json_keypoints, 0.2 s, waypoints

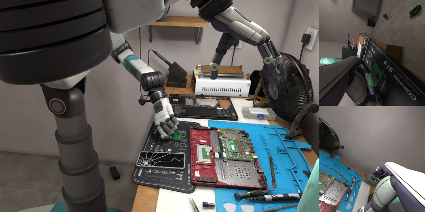R 490 -170 1087, 7 -1 -100, 99 -14 7, 93, tips 15 -10 122, 21 103 119, 4 105 123, -13 105 119, -28 101 98. L 348 64 759, 61 -5 -79, 8 100 0, 18, tips 15 -21 105, 17 -76 105, 7 -32 72, -8 -29 66, -17 -31 58. Camera 370 -651 1252, -10 88 -46, 99 12 2
{"right": {"points": [481.3, -169.6, 1206.3, 433.7, -162.5, 1082.7, 545.4, -178.2, 1090.5], "thumb": [14.8, -9.7, 122.0], "index": [21.3, 103.4, 119.1], "middle": [3.9, 105.1, 122.9], "ring": [-12.5, 105.4, 119.5], "little": [-28.4, 101.5, 98.4]}, "left": {"points": [274.3, 70.3, 854.0, 349.4, 82.9, 759.3, 346.2, 44.6, 759.4], "thumb": [15.2, -20.8, 105.3], "index": [16.6, -76.1, 105.2], "middle": [7.2, -32.5, 72.4], "ring": [-7.5, -29.0, 65.8], "little": [-17.0, -31.0, 58.4]}}

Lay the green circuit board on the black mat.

{"right": {"points": [481.9, -169.4, 1206.8, 434.3, -162.3, 1083.2, 546.0, -178.0, 1091.0]}, "left": {"points": [274.3, 70.2, 858.0, 349.5, 83.4, 763.3, 346.2, 44.1, 763.4], "thumb": [15.3, -19.9, 105.3], "index": [16.6, -77.1, 105.1], "middle": [7.2, -32.4, 73.1], "ring": [-8.1, -29.0, 66.2], "little": [-16.8, -31.3, 59.7]}}
